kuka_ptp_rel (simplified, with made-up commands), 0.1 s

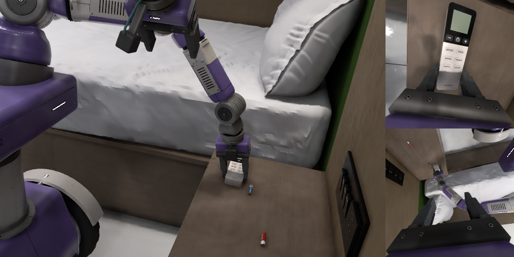R joints 33 33 56 101 -4 51 -71, 449 -13 469, 1 70 -71, -100 1 0, 70. L joints 21 77 -3 62 -46 27 -74, 570 347 20, 18 14 -97, 98 0 18, 53. Torso joints 7. Camera 634 -641 626, -19 88 -43, 96 25 9

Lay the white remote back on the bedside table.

L: GRIP(66.1)
